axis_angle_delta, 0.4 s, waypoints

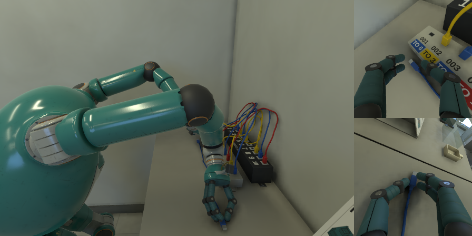R 483 -342 20, -23 -76 -60, -94 1 34, 14, tips 0 -16 145, 12 15 147, -12 16 147. L 620 135 59, 46 62 -63, 57 -75 -33, 33, tips 0 25 146, 12 -25 147, -12 -25 146. Base. Camera 226 -723 479, 29 90 -33, 95 -31 -1

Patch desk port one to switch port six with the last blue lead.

right position: 0.0 0.0 -0.4; rotation: 0.89 0.44 0.13 0.2; gripper: 0.7; thumb: 0.0 0.1 0.1; index: 0.0 -1.0 -0.1; middle: 0.0 -0.3 0.0
left position: 0.0 0.0 0.0; thumb: 0.0 0.0 0.0; index: 0.0 0.0 0.0; middle: 0.0 0.0 0.0
base: 0.0 0.0 0.0
